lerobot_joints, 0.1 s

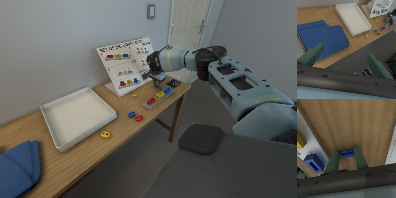R joints 131 50 -119 53 -84 75 -88, 609 -572 794, 0 -21 -98, 100 -1 0, 34. L joints 81 62 2 118 -77 96 12, 455 322 1090, 48 -59 -65, -65 -74 19, 110. Torso joints 316. Base. Head -46 40. Camera 202 -61 1226, 53 -55 -64, -72 -70 0
{"right_j1.pos": 130.9, "right_j2.pos": 50.4, "right_j3.pos": -119.0, "right_j4.pos": 52.5, "right_j5.pos": -84.1, "right_j6.pos": 75.4, "right_j7.pos": -87.9, "right_grip.pos": 31, "left_j1.pos": 81.5, "left_j2.pos": 62.1, "left_j3.pos": 2.1, "left_j4.pos": 118.4, "left_j5.pos": -76.7, "left_j6.pos": 95.8, "left_j7.pos": 11.5, "left_grip.pos": 100, "t1.pos": 315.5, "forward.pos": 0.0, "left.pos": 0.0, "turn_left.pos": 0.0, "pan.pos": -45.7, "tilt.pos": 40.1}

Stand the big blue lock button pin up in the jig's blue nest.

{"right_j1.pos": 130.9, "right_j2.pos": 50.4, "right_j3.pos": -119.0, "right_j4.pos": 52.5, "right_j5.pos": -84.1, "right_j6.pos": 75.3, "right_j7.pos": -87.8, "right_grip.pos": 0, "left_j1.pos": 81.5, "left_j2.pos": 62.0, "left_j3.pos": 2.0, "left_j4.pos": 118.4, "left_j5.pos": -76.7, "left_j6.pos": 95.8, "left_j7.pos": 11.5, "left_grip.pos": 100, "t1.pos": 315.5, "forward.pos": 0.0, "left.pos": 0.0, "turn_left.pos": 0.0, "pan.pos": -45.7, "tilt.pos": 40.1}
